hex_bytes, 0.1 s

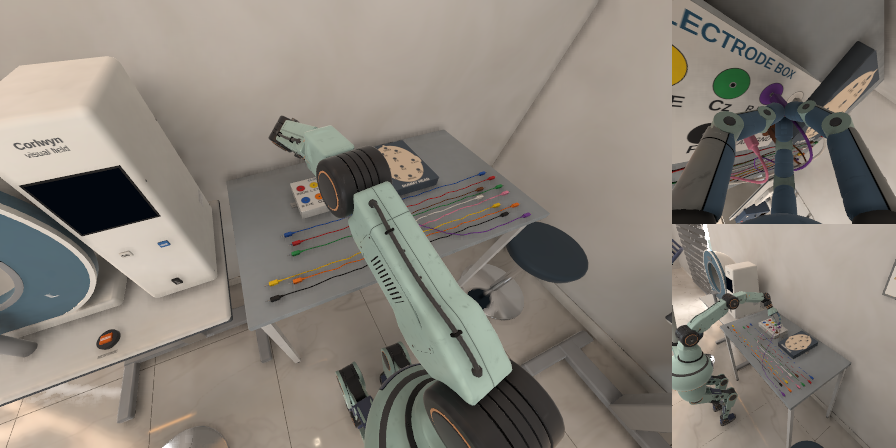R 0 549 673, 55 77 32, 67 -64 37, 3, tips 0 -8 146, 8 5 147, -9 5 147. Base. Head -22 52. Camera 629, 0 79 62, 100 0 0

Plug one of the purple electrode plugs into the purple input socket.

7FF7F6808800800800FEF8008157E57B37D47D383F7D47D6800800800800800
